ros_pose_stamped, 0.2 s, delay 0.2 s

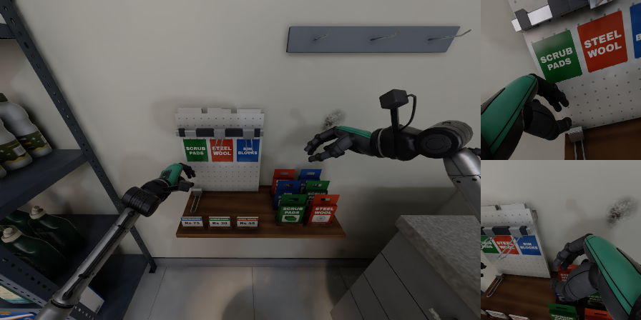R 556 -192 291, 20 69 -69, 98 -15 14, 20, tips 15 29 124, 24 64 125, 7 64 125, -10 40 66, -21 39 60. L 647 183 126, 55 -29 -78, -84 -18 -52, 17, tips 15 -31 124, 24 -63 126, 6 -63 125, -10 -40 66, -22 -39 59. Base. Head 0 22. Camera 175 0 515, 84 0 -54, 0 -100 0
right_pose: {position: {x: 0.5564, y: -0.1917, z: 0.2912}, orientation: {x: -0.680, y: -0.621, z: -0.333, w: 0.205}}
right_gripper: {position: 0.0199}
right_thumb: {thumb_x: 0.0152, thumb_y: 0.0294, thumb_z: 0.1242}
right_index: {index_x: 0.0235, index_y: 0.0643, index_z: 0.1254}
right_middle: {middle_x: 0.0065, middle_y: 0.0643, middle_z: 0.1254}
right_ring: {ring_x: -0.0098, ring_y: 0.0402, ring_z: 0.0662}
right_little: {little_x: -0.0213, little_y: 0.0390, little_z: 0.0600}
left_pose: {position: {x: 0.6468, y: 0.1828, z: 0.1265}, orientation: {x: -0.697, y: 0.637, z: -0.320, w: 0.081}}
left_gripper: {position: 0.0170}
left_thumb: {thumb_x: 0.0155, thumb_y: -0.0309, thumb_z: 0.1243}
left_index: {index_x: 0.0241, index_y: -0.0632, index_z: 0.1258}
left_middle: {middle_x: 0.0061, middle_y: -0.0626, middle_z: 0.1255}
left_ring: {ring_x: -0.0098, ring_y: -0.0403, ring_z: 0.0659}
left_little: {little_x: -0.0215, little_y: -0.0392, little_z: 0.0595}
base: {forward: 0.0000, left: 0.0000, turn_left: 0.000}
head: {pan: 0.001, tilt: 0.386}

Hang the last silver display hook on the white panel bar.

right_pose: {position: {x: 0.5565, y: -0.1918, z: 0.2910}, orientation: {x: -0.680, y: -0.621, z: -0.333, w: 0.205}}
right_gripper: {position: 0.0203}
right_thumb: {thumb_x: 0.0153, thumb_y: 0.0291, thumb_z: 0.1243}
right_index: {index_x: 0.0235, index_y: 0.0645, index_z: 0.1255}
right_middle: {middle_x: 0.0065, middle_y: 0.0645, middle_z: 0.1254}
right_ring: {ring_x: -0.0099, ring_y: 0.0402, ring_z: 0.0663}
right_little: {little_x: -0.0210, little_y: 0.0390, little_z: 0.0601}
left_pose: {position: {x: 0.6778, y: 0.1829, z: 0.0660}, orientation: {x: -0.698, y: 0.636, z: -0.320, w: 0.081}}
left_thumb: {thumb_x: 0.0154, thumb_y: -0.0318, thumb_z: 0.1243}
left_index: {index_x: 0.0234, index_y: -0.0637, index_z: 0.1257}
left_middle: {middle_x: 0.0059, middle_y: -0.0633, middle_z: 0.1254}
left_ring: {ring_x: -0.0098, ring_y: -0.0400, ring_z: 0.0662}
left_little: {little_x: -0.0208, little_y: -0.0387, little_z: 0.0595}
base: {forward: 0.0002, left: 0.0000, turn_left: 0.000}
